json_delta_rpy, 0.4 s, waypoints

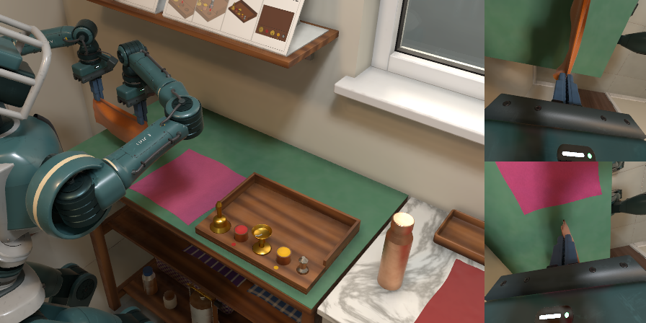R 454 41 158, 0 0 -100, -100 4 0, 2. L 458 244 164, 0 0 -100, -100 3 0, 2. Base. Camera -375 -1018 983, 62 51 -60, 63 -78 -2

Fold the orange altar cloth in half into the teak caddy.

{"right": {"position": {"x": -5.5, "y": -77.1, "z": 20.3}, "rotation": {"roll": -0.1, "pitch": 0.4, "yaw": 0.8}, "grip": 0.00}, "left": {"position": {"x": -8.1, "y": -74.7, "z": 20.5}, "rotation": {"roll": 0.0, "pitch": 0.0, "yaw": 0.5}, "grip": 0.05}, "base": {"forward": -0.1, "left": 0.0, "turn_left": 0.0}}
